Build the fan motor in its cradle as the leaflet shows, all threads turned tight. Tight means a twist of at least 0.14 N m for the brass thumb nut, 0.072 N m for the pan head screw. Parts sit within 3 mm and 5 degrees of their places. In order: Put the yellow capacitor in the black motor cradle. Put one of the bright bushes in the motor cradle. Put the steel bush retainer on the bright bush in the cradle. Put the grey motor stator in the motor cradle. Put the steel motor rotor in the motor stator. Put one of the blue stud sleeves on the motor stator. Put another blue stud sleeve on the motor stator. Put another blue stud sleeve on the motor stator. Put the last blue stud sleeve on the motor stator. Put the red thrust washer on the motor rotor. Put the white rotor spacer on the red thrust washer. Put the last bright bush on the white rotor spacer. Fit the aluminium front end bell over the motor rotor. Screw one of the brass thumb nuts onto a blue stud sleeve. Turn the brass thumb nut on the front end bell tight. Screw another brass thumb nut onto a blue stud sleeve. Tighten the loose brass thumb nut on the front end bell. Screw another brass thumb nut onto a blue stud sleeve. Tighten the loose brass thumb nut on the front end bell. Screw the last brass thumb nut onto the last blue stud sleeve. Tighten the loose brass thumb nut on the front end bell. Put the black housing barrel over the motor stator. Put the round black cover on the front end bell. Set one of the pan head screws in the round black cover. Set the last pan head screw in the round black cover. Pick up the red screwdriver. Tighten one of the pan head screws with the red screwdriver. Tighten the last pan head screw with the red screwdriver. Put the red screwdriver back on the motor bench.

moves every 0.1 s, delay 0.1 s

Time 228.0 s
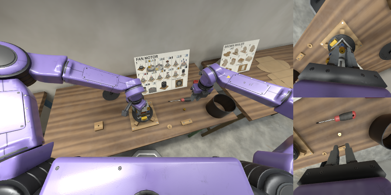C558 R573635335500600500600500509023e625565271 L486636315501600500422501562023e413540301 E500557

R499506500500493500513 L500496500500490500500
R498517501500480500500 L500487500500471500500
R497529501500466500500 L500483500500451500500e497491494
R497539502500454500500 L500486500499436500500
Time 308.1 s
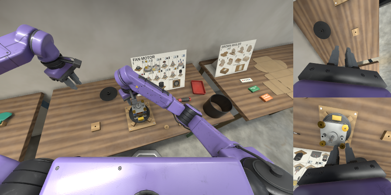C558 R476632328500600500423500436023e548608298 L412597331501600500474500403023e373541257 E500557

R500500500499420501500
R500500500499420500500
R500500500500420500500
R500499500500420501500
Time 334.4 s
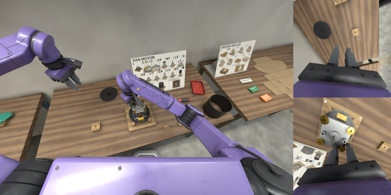C558 R476638328500600500433500426023e550610297 L412598331501600500474500403023e373541257 E500557

R502471500500499500500
R508456501500495500500
R516449501500490500503e518462523
R528457501500484500500e532462522
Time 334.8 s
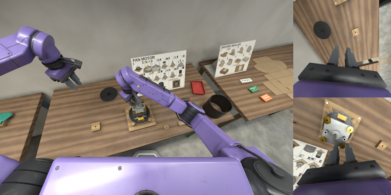C558 R477631328500600500433500425023e551606299 L412598331501600500474500403023e373541257 E500557

R539470501500478500500e545467517
R551487502499472500500e556477509
R559498502499467500500e562486501
R564506502499464500500
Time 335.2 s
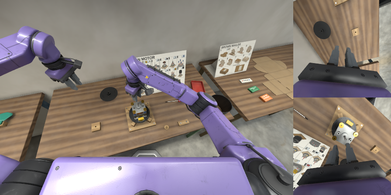C558 R487620329500600501449500414026e562596305 L412598331501600500474500403023e373541257 E500557

R567509501500462500500
R568511501500462500500
R568511501500461499500
R568511502500461499500
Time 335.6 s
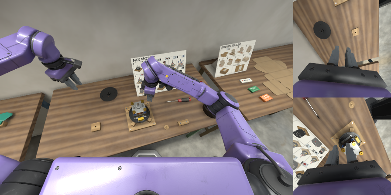C558 R506622329499600500486500401026e582594302 L412598331501600500474500403023e373541257 E500557

R568510502500461499500
R568510502499462499500
R567510501499462500500
R567510501500462500500
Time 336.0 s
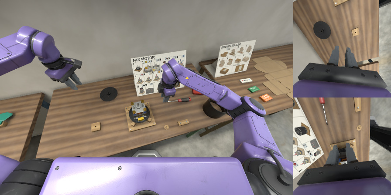C558 R527625330500600500526500404026e600591294 L412598331501600500474500403023e373541257 E500557

R567510501500462500500
R568510502500461500500
R568510502500461499500
R568510502500461499500e532485458
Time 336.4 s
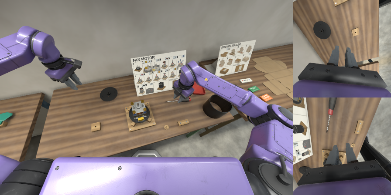C558 R547629331500600500562500422026e615586282 L412598331501600500474500403023e373541257 E500557

R567510502500462500500
R567510502500462500500
R568510502500462500500
R568510501500461500500
